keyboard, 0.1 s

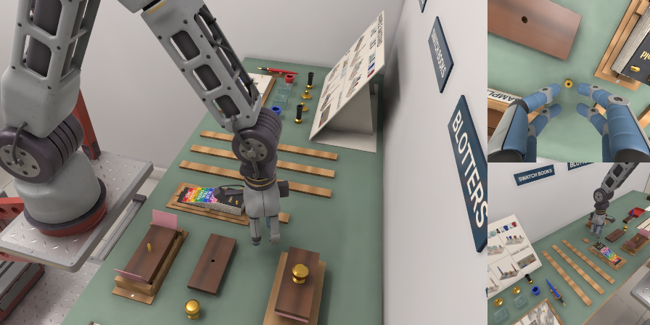R 42 611 494, 7 100 1, -9 0 100, 24, tips 19 -20 147, 18 20 146, -18 20 146, -18 -20 146. Base. Camera 1498, 0 65 76, 100 0 0

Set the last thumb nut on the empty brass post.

> a1 f3 x1
